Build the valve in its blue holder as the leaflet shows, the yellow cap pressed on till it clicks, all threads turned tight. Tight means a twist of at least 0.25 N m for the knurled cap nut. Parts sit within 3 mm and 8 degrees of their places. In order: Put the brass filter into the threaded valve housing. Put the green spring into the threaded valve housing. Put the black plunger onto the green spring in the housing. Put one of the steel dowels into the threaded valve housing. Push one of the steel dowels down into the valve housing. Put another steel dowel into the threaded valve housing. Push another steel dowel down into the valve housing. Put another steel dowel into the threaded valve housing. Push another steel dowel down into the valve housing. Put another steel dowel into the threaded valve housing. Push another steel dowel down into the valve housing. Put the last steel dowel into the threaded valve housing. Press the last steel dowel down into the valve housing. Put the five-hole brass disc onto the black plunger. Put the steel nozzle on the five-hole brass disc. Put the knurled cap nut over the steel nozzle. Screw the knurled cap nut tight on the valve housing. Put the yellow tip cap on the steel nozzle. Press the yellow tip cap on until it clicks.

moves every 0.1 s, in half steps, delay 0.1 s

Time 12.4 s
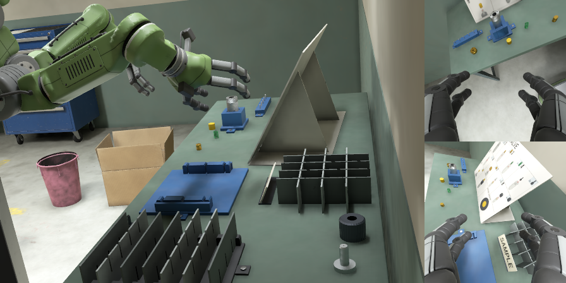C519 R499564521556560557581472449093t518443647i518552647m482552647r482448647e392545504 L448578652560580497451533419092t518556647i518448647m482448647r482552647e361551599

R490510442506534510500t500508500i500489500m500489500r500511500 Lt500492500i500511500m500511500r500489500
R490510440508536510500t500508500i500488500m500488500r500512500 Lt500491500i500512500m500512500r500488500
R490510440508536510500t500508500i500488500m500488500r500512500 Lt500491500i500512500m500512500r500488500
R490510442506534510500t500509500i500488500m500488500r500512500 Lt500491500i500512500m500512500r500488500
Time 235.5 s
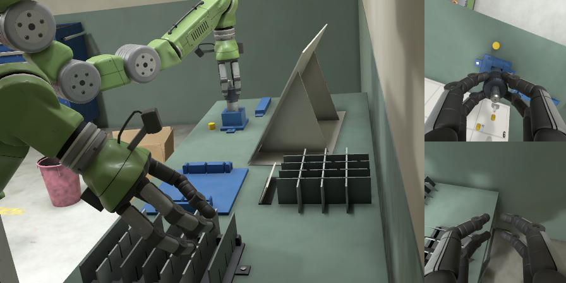C519 R487573394571571499499500400017t518484646i518517646m482517646r482483646e390568435 L503587627500600500504500600018t519517645i518482645m482481646r482520646e445553585

L497496499502602499500
L497496499502604499500
L497496499500604500500
L497496499500602500500
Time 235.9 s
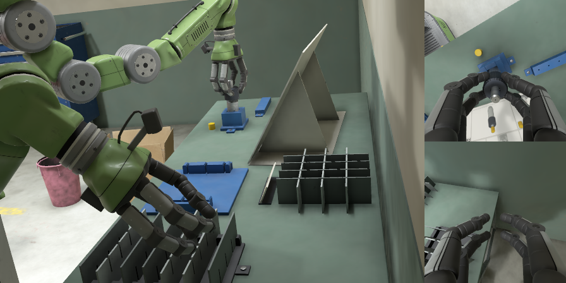C519 R487573394571571499498500400017t518484646i518517646m482517646r482483646e390568435 L503587627500600500573500568018t519517645i518482645m482481646r482520646e445553585

L497496499500602500500
L497496497502602499500
L497496497502596499500
L497494499500560500500t499482492i501527487m501530485r501469484
